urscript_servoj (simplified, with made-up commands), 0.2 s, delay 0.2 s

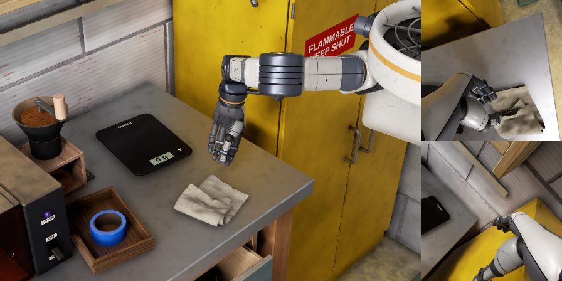R joints 123 2 -86 75 -95 93 -108, 462 80 357, 0 0 -100, 100 0 0, 96, tips 15 -12 123, 21 106 124, 4 106 125, -13 107 122, -28 104 102. L joints -34 115 17 124 89 -63 -28, 318 331 85, -9 65 -75, -26 71 65, 24, tips 15 -27 124, 21 -67 126, 4 -66 125, -13 -66 122, -28 -69 109. Torso joints 633. Camera -358 1417 1081, 44 -67 -59, -83 -56 1
right: servoj([2.1531, 0.0422, -1.5001, 1.3037, -1.6495, 1.6195, -1.8830])
right: rq_move(0)
right: set_thumb([0.015, -0.012, 0.123])
right: set_index([0.021, 0.106, 0.124])
right: set_middle([0.004, 0.106, 0.125])
right: set_ring([-0.013, 0.107, 0.122])
right: set_little([-0.028, 0.104, 0.102])
left: servoj([-0.6003, 2.0016, 0.2906, 2.1719, 1.5452, -1.0965, -0.4853])
left: rq_move(191)
left: set_thumb([0.015, -0.027, 0.124])
left: set_index([0.021, -0.067, 0.126])
left: set_middle([0.004, -0.066, 0.125])
left: set_ring([-0.013, -0.066, 0.122])
left: set_little([-0.028, -0.069, 0.109])
set_torso([0.633])

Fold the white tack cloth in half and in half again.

left: servoj([-0.3241, 1.6922, 0.1462, 2.0950, 1.5086, -1.1800, -0.5064])
left: set_ring([-0.013, -0.067, 0.122])
